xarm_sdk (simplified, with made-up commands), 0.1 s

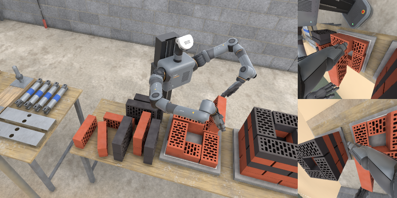R 683 -66 463, 24 96 -13, 7 -15 -99, 28, tips 58 103 74, 33 142 97, 6 153 101, -22 146 95. L 551 169 381, 74 -35 -57, 66 51 55, 28, tips 58 -103 74, 33 -142 96, 6 -153 101, -22 -145 96. Base. Camera 1094 -958 1455, -57 39 -72, 52 85 5
right.set_servo_cartesian([683.4, -66.2, 462.9, -97.7, -6.1, -13.1])
right.set_gripper_position(250)
right.move_thumb(58.1, 103.0, 73.6)
right.move_index(33.3, 142.4, 96.6)
right.move_middle(5.6, 152.9, 101.2)
right.move_ring(-22.0, 145.7, 95.1)
left.set_servo_cartesian([550.7, 169.4, 381.5, 136.1, 37.8, 97.1])
left.set_gripper_position(248)
left.move_thumb(57.9, -103.1, 74.2)
left.move_index(33.3, -142.4, 96.3)
left.move_middle(5.6, -152.7, 101.5)
left.move_ring(-21.9, -144.6, 96.3)
base.move(0.0, 0.0, 0.0)

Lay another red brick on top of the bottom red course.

right.set_servo_cartesian([673.3, -52.0, 473.5, -94.3, -0.8, -15.0])
right.set_gripper_position(251)
right.move_thumb(58.2, 102.9, 73.6)
right.move_index(33.2, 142.6, 96.5)
right.move_ring(-19.2, 114.9, 118.6)
left.set_servo_cartesian([558.7, 164.4, 390.6, 136.6, 40.7, 104.4])
left.set_gripper_position(244)
left.move_thumb(58.3, -102.9, 73.6)
left.move_index(32.7, -141.7, 97.0)
left.move_middle(5.6, -152.7, 102.0)
left.move_ring(-18.9, -121.0, 115.9)
